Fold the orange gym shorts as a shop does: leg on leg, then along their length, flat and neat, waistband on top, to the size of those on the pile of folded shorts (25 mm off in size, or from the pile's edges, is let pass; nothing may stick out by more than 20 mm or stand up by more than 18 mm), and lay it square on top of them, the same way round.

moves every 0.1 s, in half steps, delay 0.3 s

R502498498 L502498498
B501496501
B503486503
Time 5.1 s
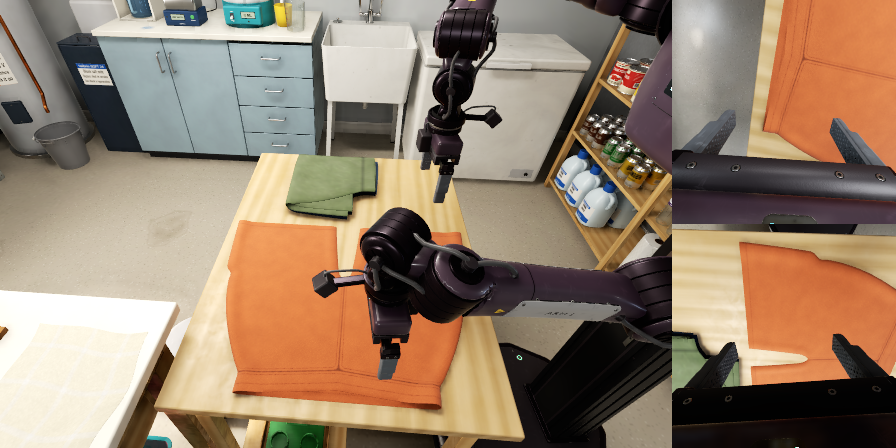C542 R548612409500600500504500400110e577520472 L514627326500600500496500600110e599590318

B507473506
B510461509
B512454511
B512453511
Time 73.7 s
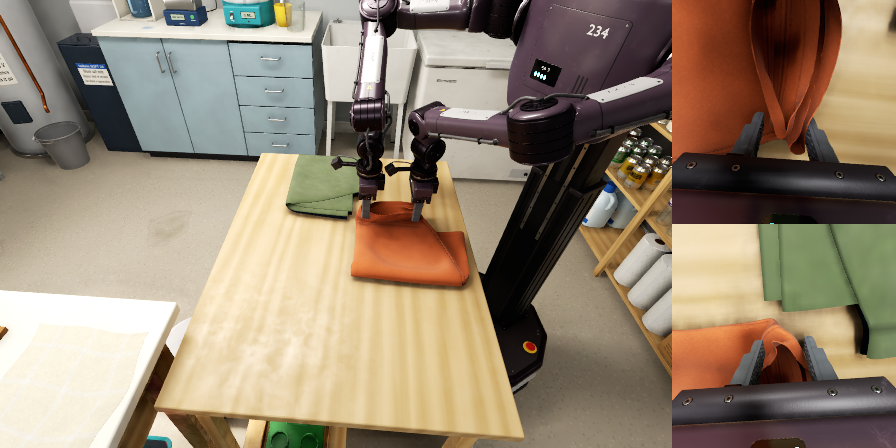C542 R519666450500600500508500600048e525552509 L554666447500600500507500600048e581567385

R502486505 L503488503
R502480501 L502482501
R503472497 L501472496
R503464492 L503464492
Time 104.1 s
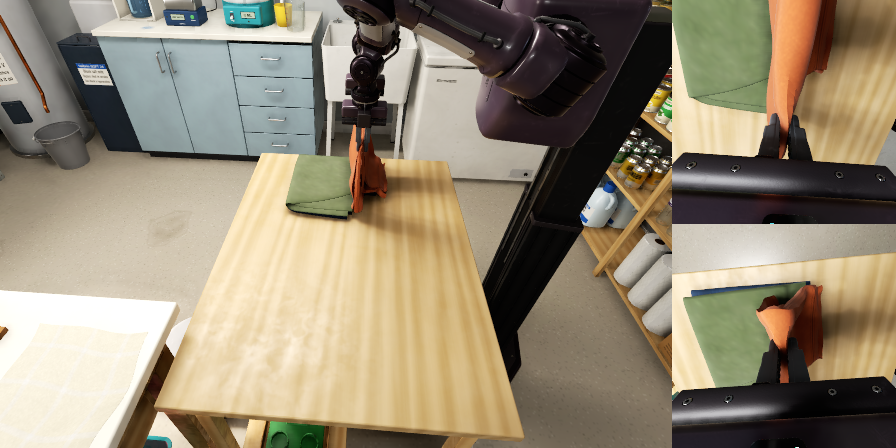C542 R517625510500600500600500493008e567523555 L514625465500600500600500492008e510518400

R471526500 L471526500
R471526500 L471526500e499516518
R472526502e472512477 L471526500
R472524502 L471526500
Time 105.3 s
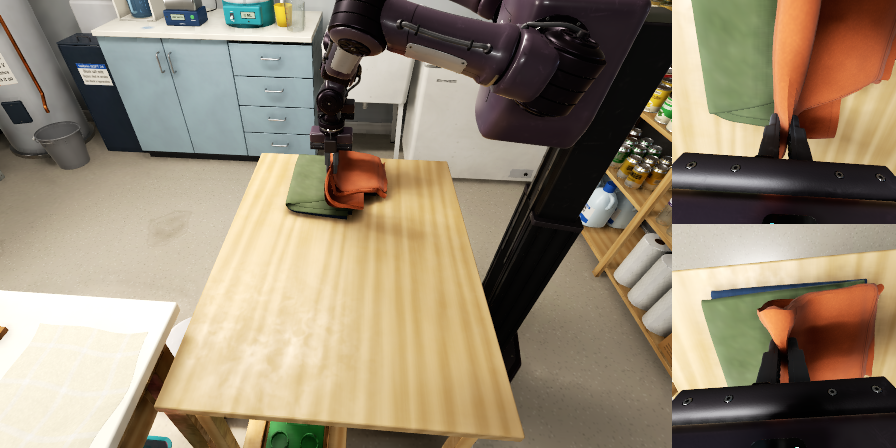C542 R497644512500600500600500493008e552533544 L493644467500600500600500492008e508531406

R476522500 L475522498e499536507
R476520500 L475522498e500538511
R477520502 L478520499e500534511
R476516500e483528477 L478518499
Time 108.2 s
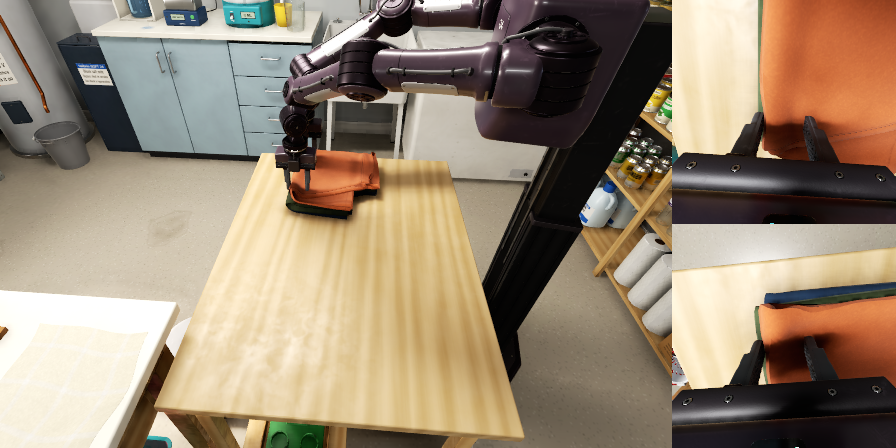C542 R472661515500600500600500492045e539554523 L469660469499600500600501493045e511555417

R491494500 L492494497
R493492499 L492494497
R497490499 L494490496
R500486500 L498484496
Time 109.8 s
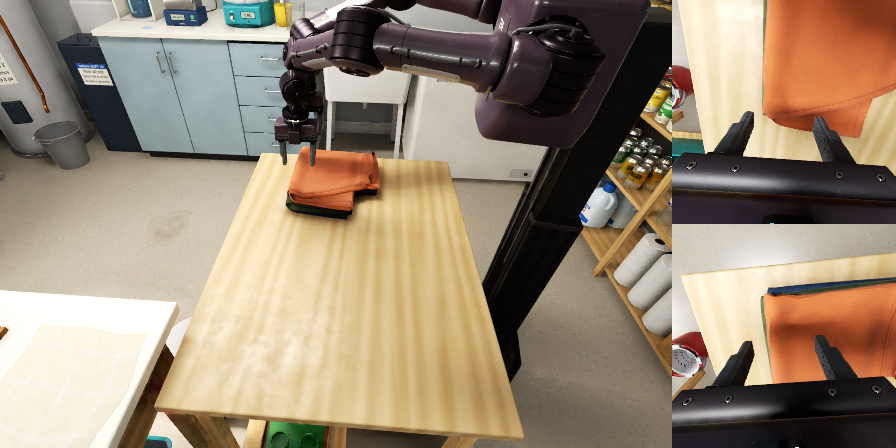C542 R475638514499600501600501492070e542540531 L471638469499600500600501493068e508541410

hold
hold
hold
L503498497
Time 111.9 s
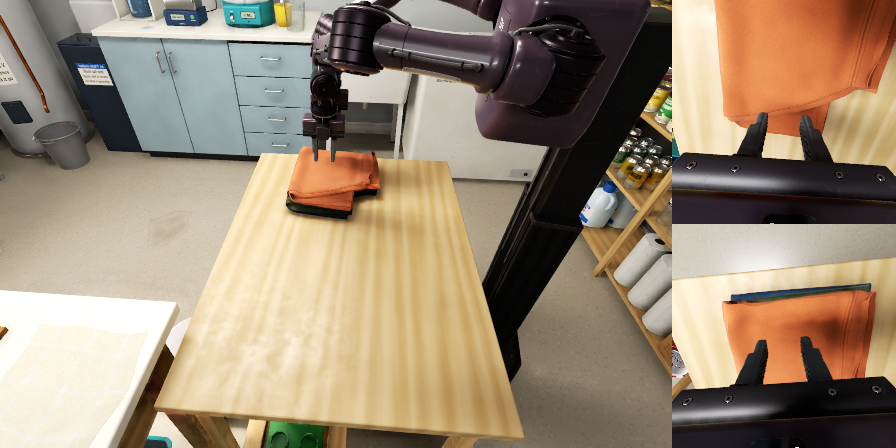C542 R494637515500600500600500492037e554537547 L490637472499600499600501493037e507540406

R549520502499500498493 L547518512502500499493
R547520501 L544520511
R542522501500500500495e515506513 L541522508500502500495e507512516
R538522502 L536522508e506510524
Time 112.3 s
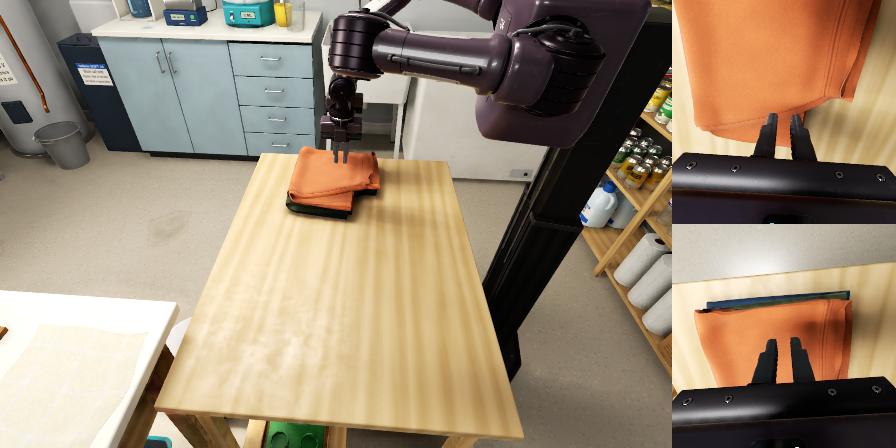C542 R505641516499600500600501492014e560538554 L502641476499600499600501493015e507543408

R532520503 L531522506500500500500
R529520500 L527522506
R524520500 L524520505
R522518499 L519516503
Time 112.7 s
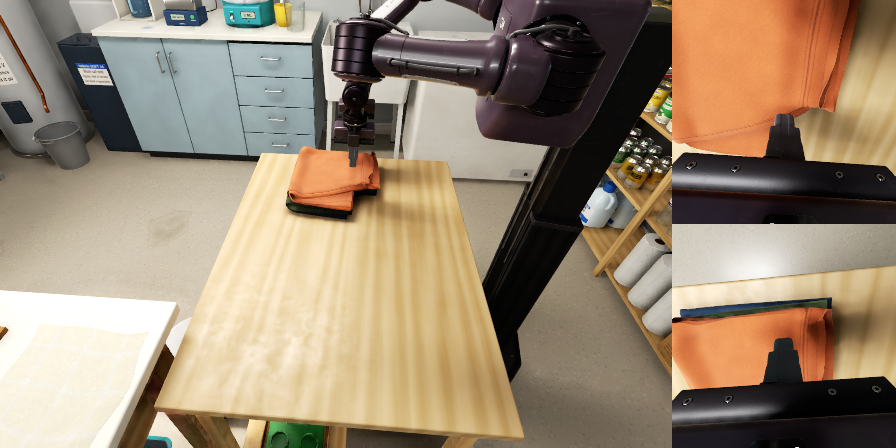C542 R514646517500600500600500492000e564539557 L511646478500600500600500492000e508545411

R515512500 L514512502
R509506500 L509506500
hold
R503498497
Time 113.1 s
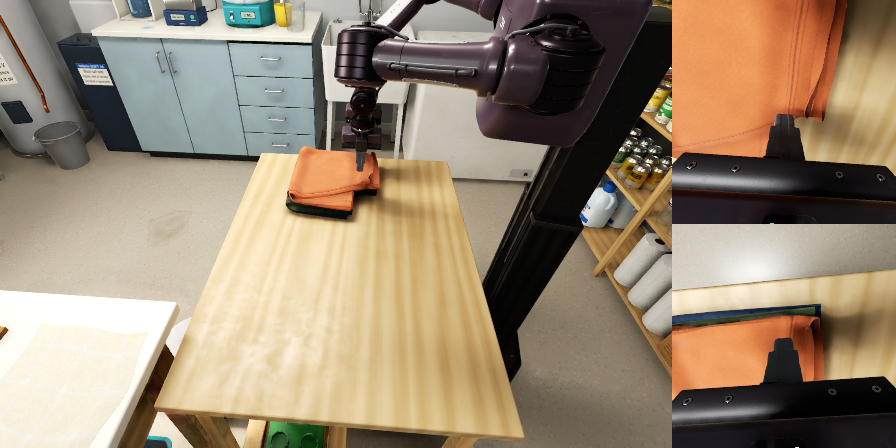C542 R520651517500600500600500492000e567542559 L516651480500600500600500492000e509549414

hold
hold
hold
R499498498
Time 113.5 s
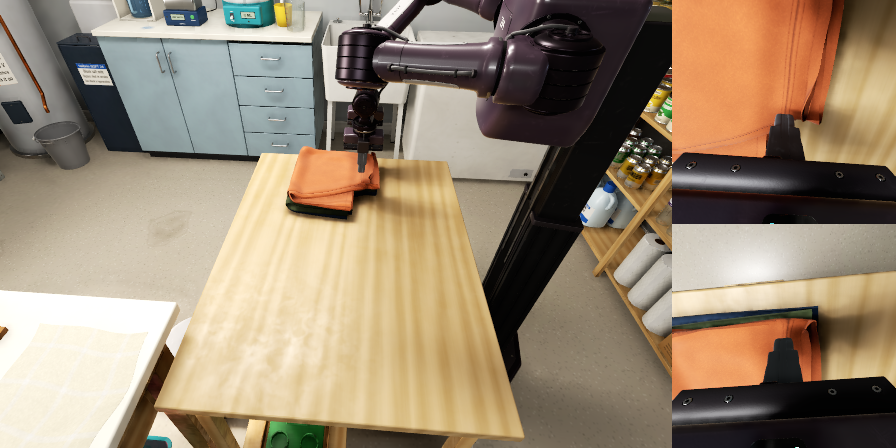C542 R521652518500600500600500492000e567542559 L517652480500600500600500492000e509549414

hold
L499500498
hold
hold
L503498497
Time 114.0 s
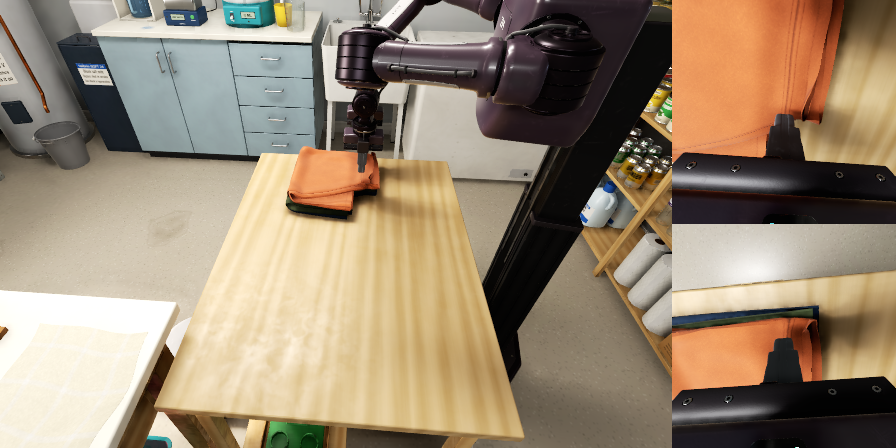C542 R520652518500600500600500492000e567542559 L517652480500600500600500492000e509549414

R500502500 L503502497
R498510501 L504506494
R501516502499498498500 L506514495
R504520500 L505520496
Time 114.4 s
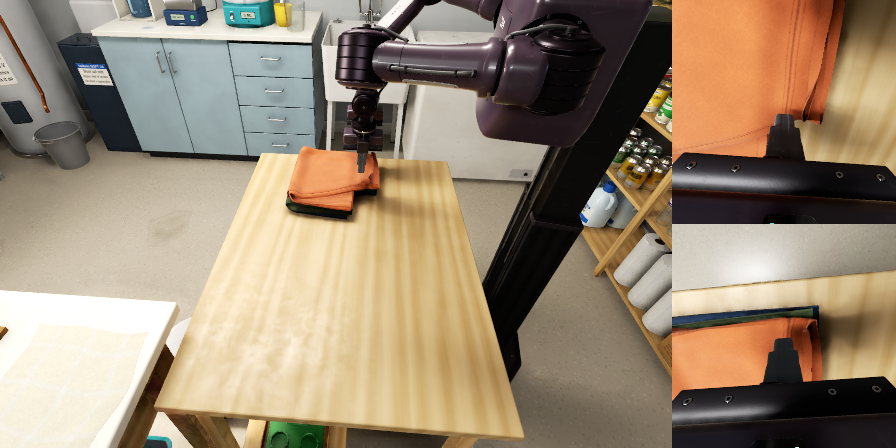C542 R520652518500600500600500492000e567542559 L516652480500600500600500492000e509550414

R505520498 L507522497
R507520497 L510520498
R512516497 L512516497
R514510498 L514512496
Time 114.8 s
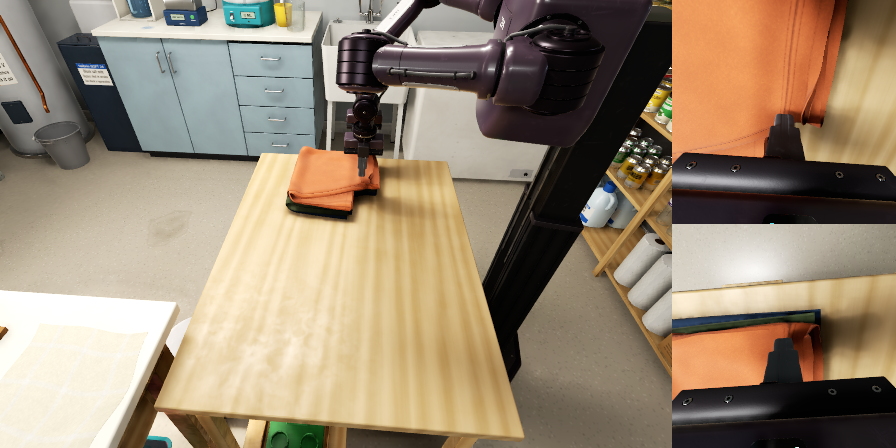C542 R520656518501600499600499493000e566544559 L517656480500600500600500492000e510551414

R516508497e505518502 L516508497
R516506497e512520508 L516506497502500499500
R516504497 L518504496
R518504496 L518504496
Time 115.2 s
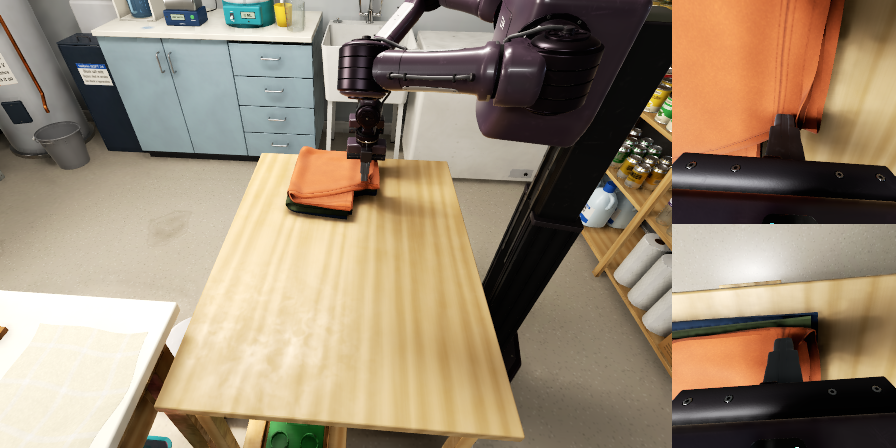C542 R523659518501600499600499493000e567546559 L520659479500600500600500492000e510554415

R516506497 L516506497
R514506498 L514508496
R512508497 L512508497
R510510498 L510508498
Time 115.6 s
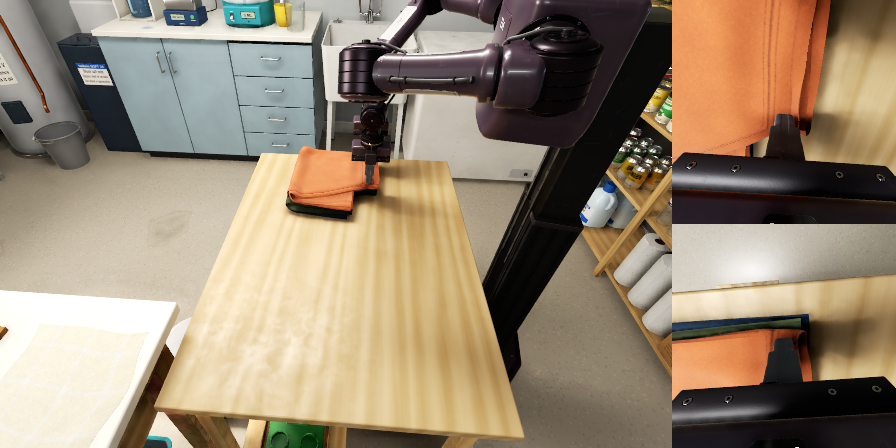C542 R526661518500600499600499493000e569549560 L523661479500600501600500492000e510556415

R508508499 L509508496e503504507
R507506497 L507508497e503502507
R507506497502500499500 L504506498e502502505
hold
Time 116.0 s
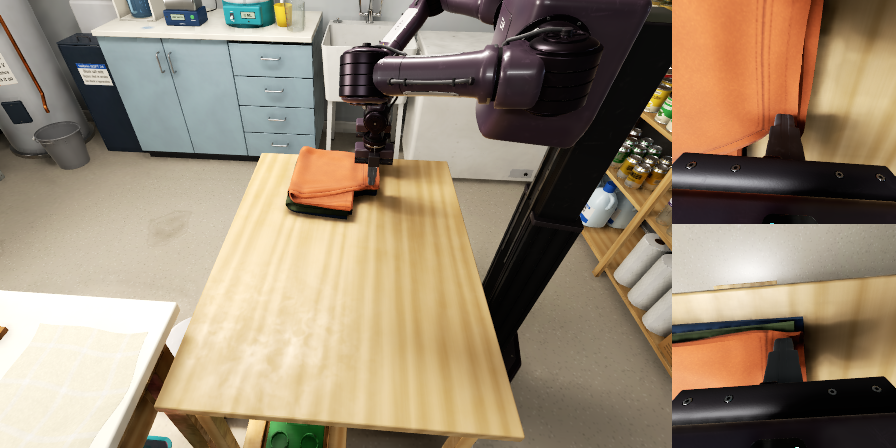C542 R528663518500600499600500493000e570550561 L525663479500600501600500492000e511557416

hold
hold
hold
hold
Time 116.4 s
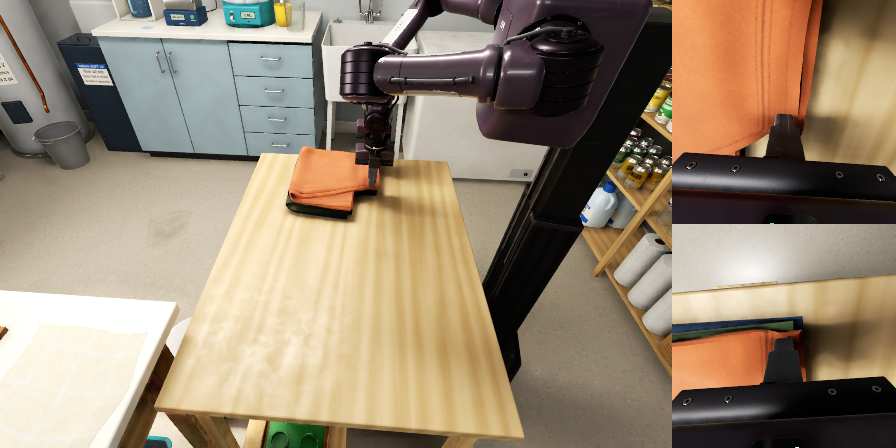C542 R528663517500600500600500493000e570550561 L525663479500600501600500492000e511557416

hold
L504502498
hold
hold
hold
R506502499
hold
hold
hold
R504504500
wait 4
R506494499 L503492497
R504484498 L503482497499498498500
R501474497 L501472497
R499466498 L497466497500500500500
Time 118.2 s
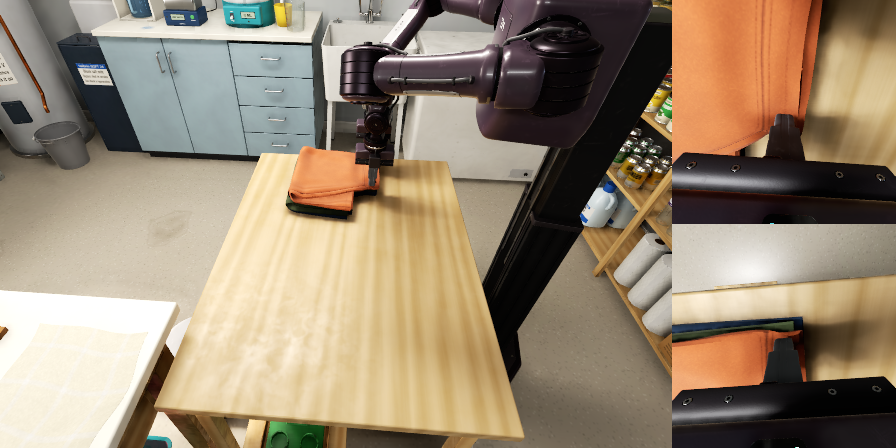C542 R528663517500600500600500493000e570550561 L525663479500600501600500492000e511557416

R497464497 L494464496
R494464496 L497466497
R492466497500502500500 L492468497
R491470500 L489470496
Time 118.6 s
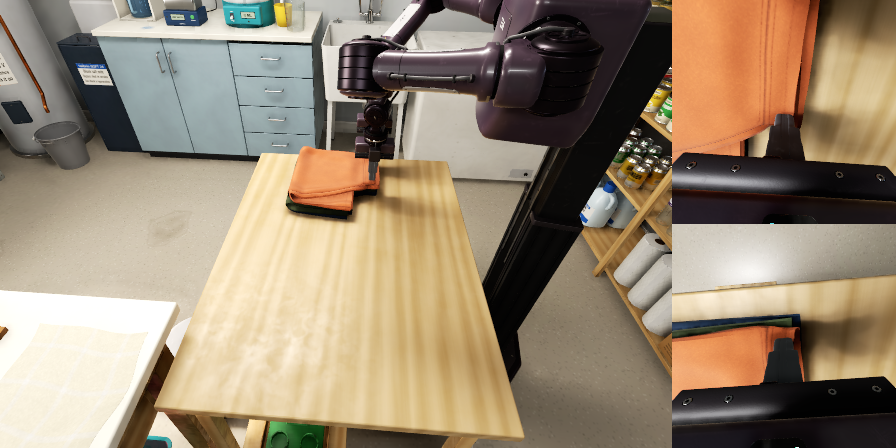C542 R528657518500600500600500493000e571548562 L525657479500600500600500493000e510554415

R491474500 L489474496
R490478498 L489478496
R490482498 L492482497
R493486499 L492488497
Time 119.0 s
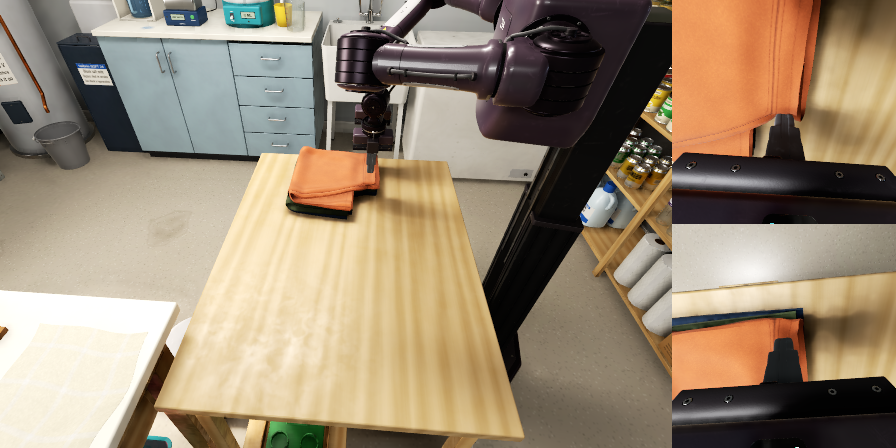C542 R526650518500600500600500492000e572545562 L523650479500600500600500493000e509550413

R497492499
L498496496
L501498497
hold
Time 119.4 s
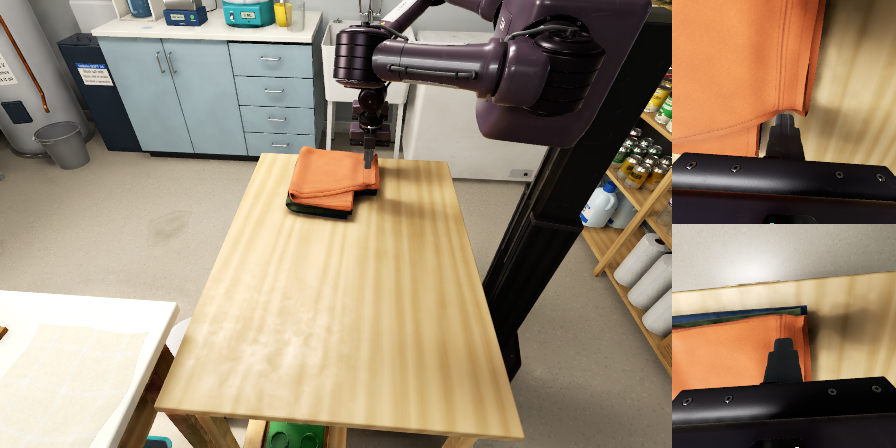C542 R524647518501600500600499492000e572544562 L521647479500600500600500493000e509548412

hold
hold
R480498496 L481496491
R457496493 L459496486
R444494492e460494474 L443496482e494488487
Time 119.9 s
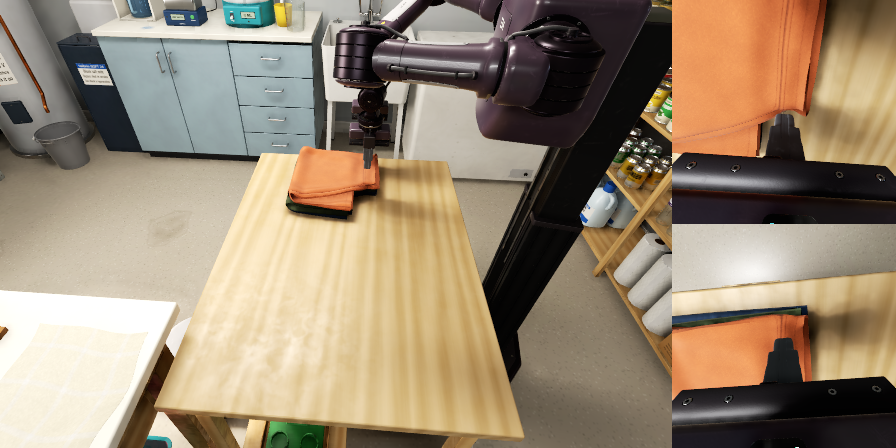C542 R524647518501600500600499492000e572544562 L521647478500600500600500493000e508548412

R439494492e455494468 L438496480
R435494492e453498464 L435494481
R435496492 L432496480
R433496493 L434498479
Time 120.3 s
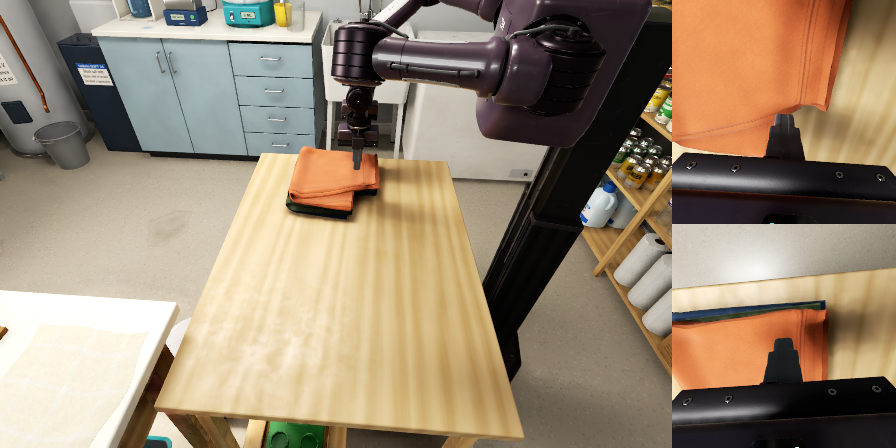C542 R514647517501600500600499492000e566543559 L511646476501600500600499493000e508546409

R435498492 L436500480
R439500492 L437502482
R444502492 L442504482
R449504494 L449506484
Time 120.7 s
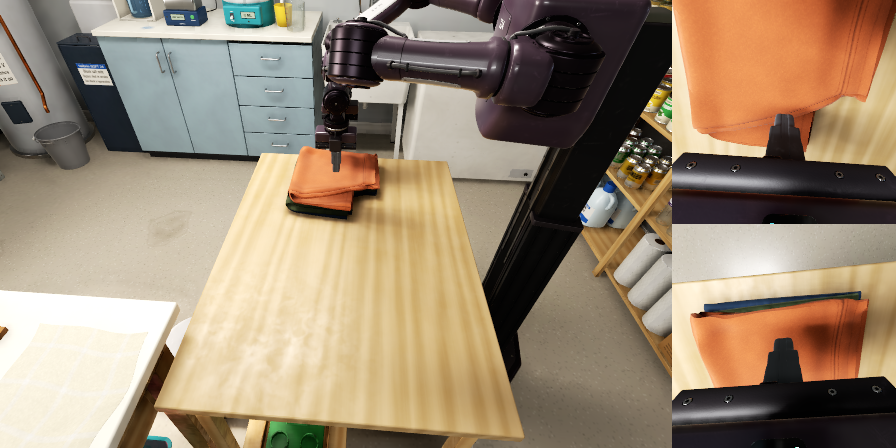C542 R501646516501600500600499492000e557543551 L497646473501600500600499493000e507545406

R455508494 L454508486
R463512495501498502500 L460510489
R470514496 L468512492
R475514498501500502500 L474516492498500501500
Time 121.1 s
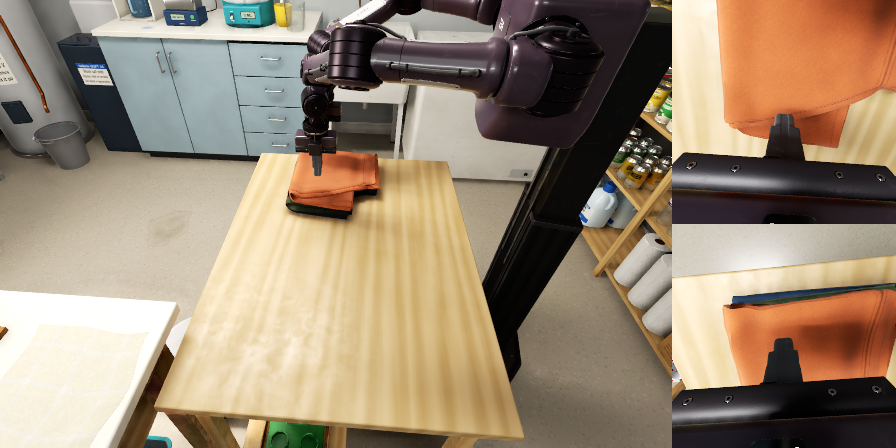C542 R488647515501600500600499492000e549545542 L484647469501600500600499493000e507546406

R479516498 L479518492
R486518498 L484518494
R488518497 L488518497501500502500
R492518497 L492518497
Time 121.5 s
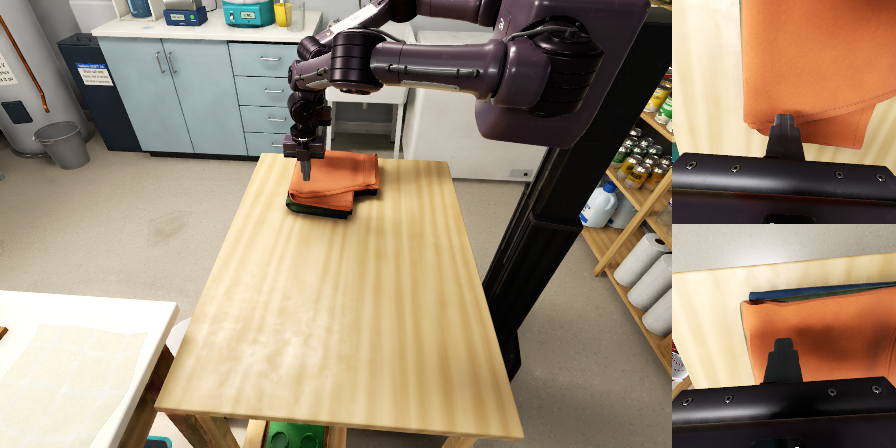C542 R479651514500600500600500493000e544548535 L475651467501600499600499493000e507548408

R495516498 L494518496
R497514499 L497516497
R498514501 L499514498
R497512499 L497510497
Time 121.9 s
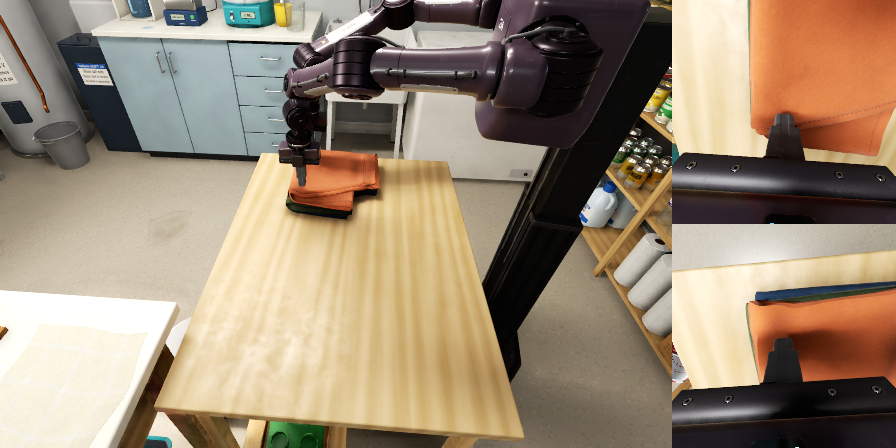C542 R476655514500600500600500493000e542552531 L472655467500600499600500493000e508551411

R493506499 L493508499
R491504500 L490506498
R493506499 L493504499
R495506498 L493504499
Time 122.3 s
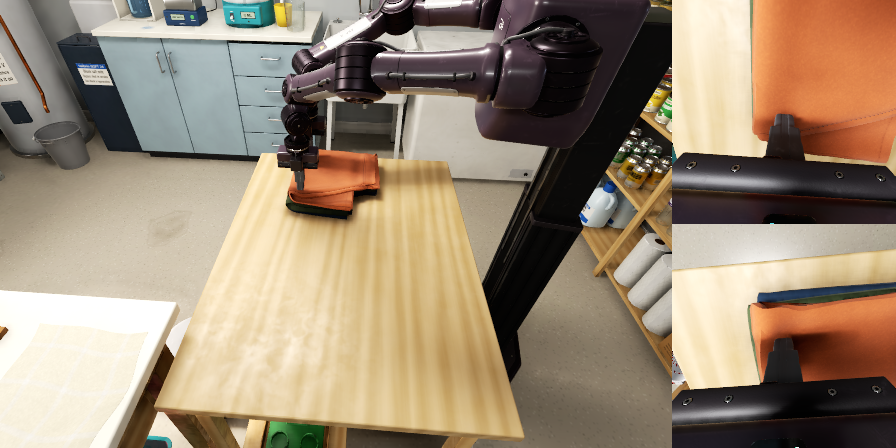C542 R475658514500600500600500493000e541554528 L471659467500600499600500493000e509554412

R495504498 L495506498
R496502500 L497504497
R498502501 L498502496
hold
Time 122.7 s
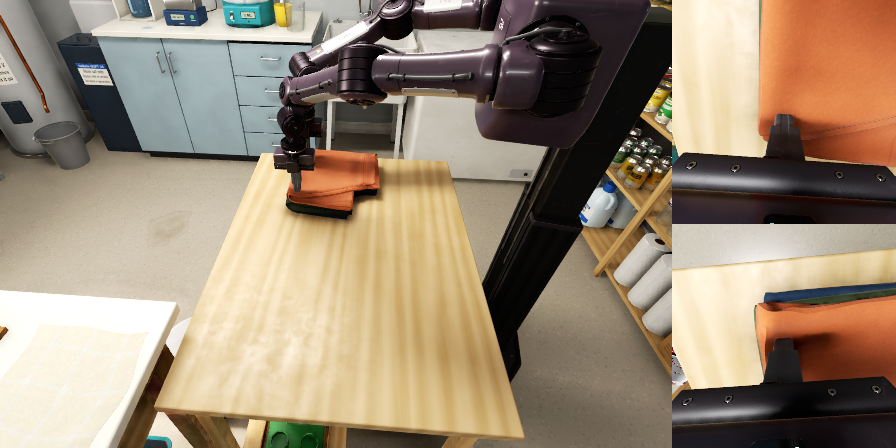C542 R473660514500600500600500493000e539556524 L468660467500600500600500493000e510556415

L503500497
hold
hold
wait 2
R506498499
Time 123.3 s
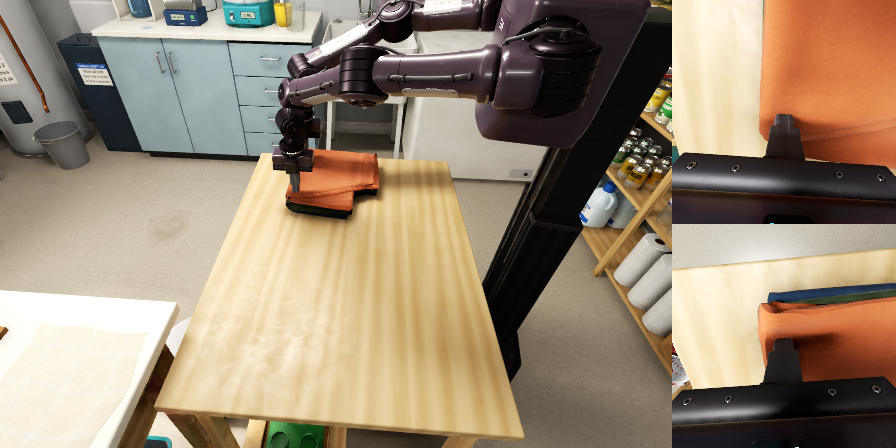C542 R471661515500600500600500493000e539557522 L467661467500600499600500492000e511557416

R508498499 L505500496
hold
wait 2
R504500498
R504504498
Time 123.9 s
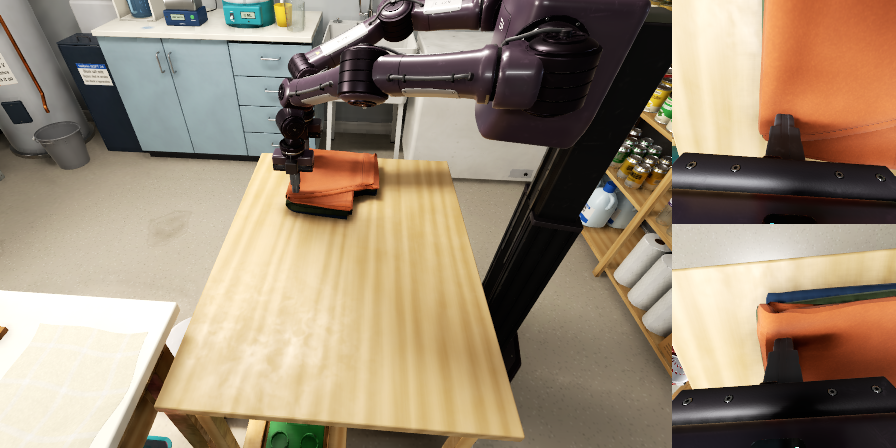C542 R472661515500600500600500493000e539557523 L467661467500600500600500493000e511557416

R506504499 L503502497
R506504499
R504502498
R504502498
L503502497
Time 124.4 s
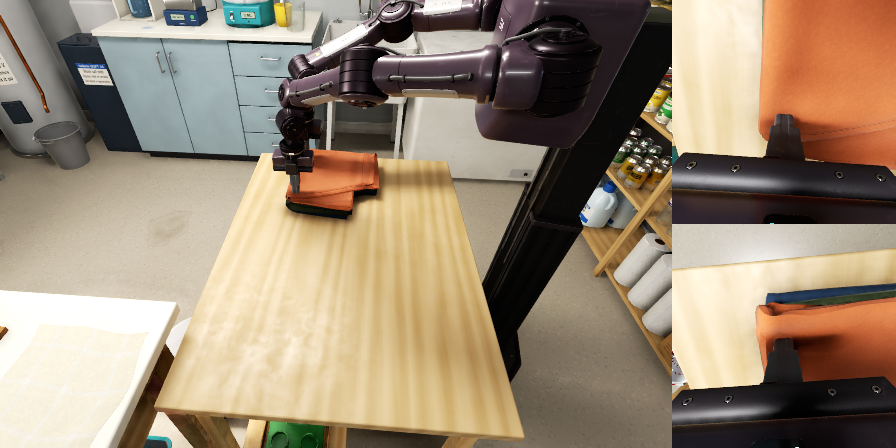C542 R472662515500600500600500493000e539558522 L467661467500600499600500493000e511557416

hold
hold
hold
R504502498 L505500496
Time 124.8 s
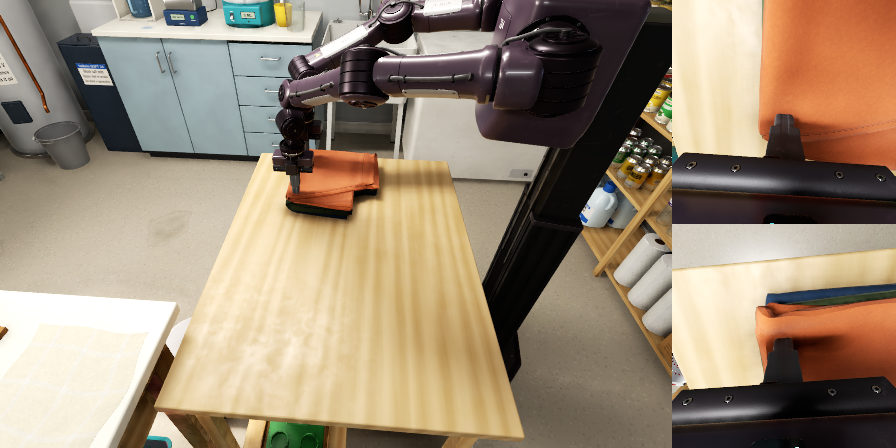C542 R472662515500600500600500493000e539558522 L467662467500600500600500493000e511557416

hold
L503500497
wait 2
R504490500 L503492497
R504480498 L504482498
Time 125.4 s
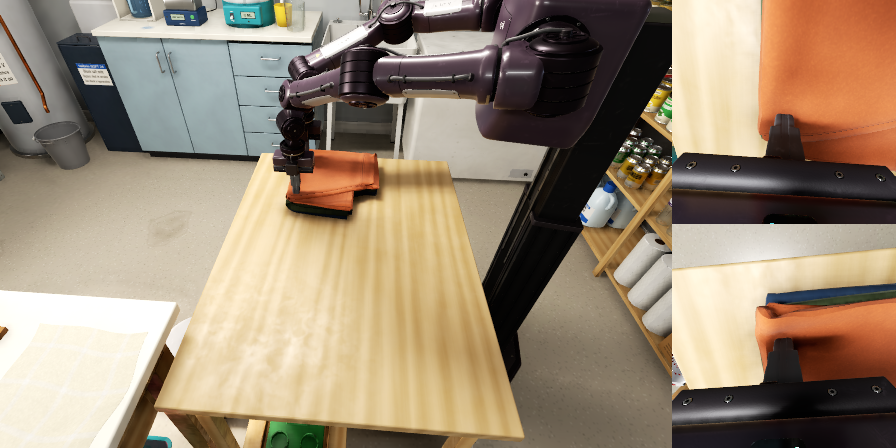C542 R472662515500600500600500493000e539558522 L468662467500600500600500493000e511558416

R504474498 L502474499
R503468497 L502468499
R501462497 L500464500
R500462496 L501464502
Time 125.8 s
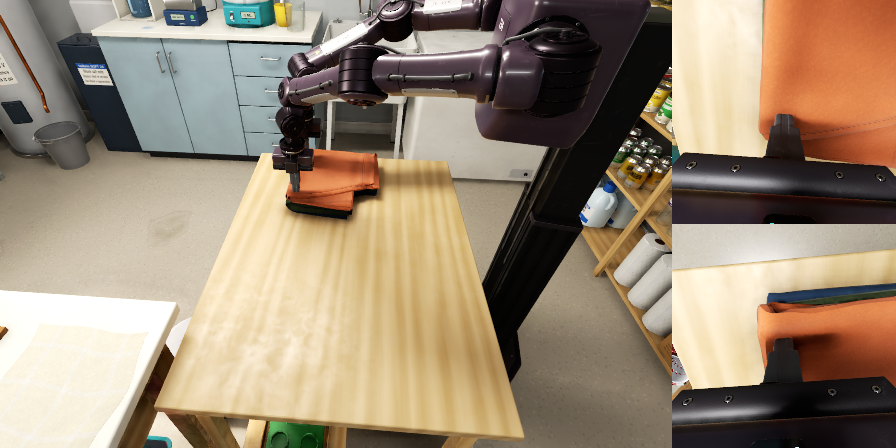C542 R472660515500600500600500493000e539557523 L467660467500600499600500493000e511556416

R499464494500502500500 L499464503
R497464493 L498466505
R495468494 L498468505
R495472494 L496472506
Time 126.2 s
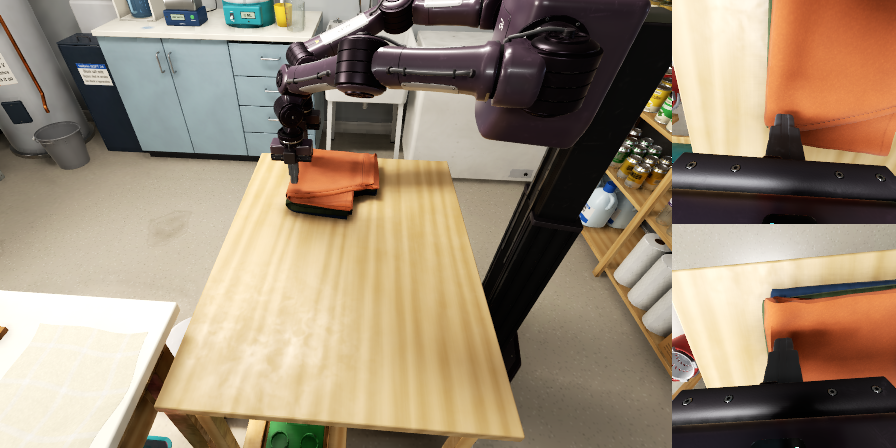C542 R471652514500600500600500493000e539553525 L467652468500600500600500493000e510552415

R498478495 L498478505
R498482495 L499482503
R500488496 L500488500
hold
